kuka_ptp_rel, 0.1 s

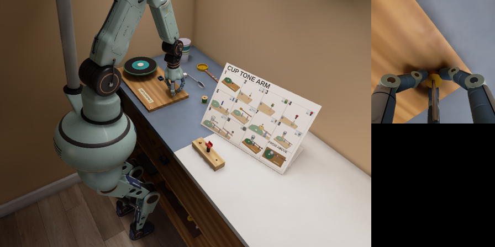R joints -13 23 130 -8 17 91, 347 83 852, 4 0 -100, 33 -94 1, 22, tips 0 -18 146, 17 9 146, -16 11 146. Torso joints 272. Base. Camera -255 -906 1716, 41 60 -69, 84 -55 3

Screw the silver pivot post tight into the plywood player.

PTP_REL {A1 0.02, A2 0.07, A3 -0.20, A4 0.18, A5 0.39, A6 11.76}
GRIP(7.6)
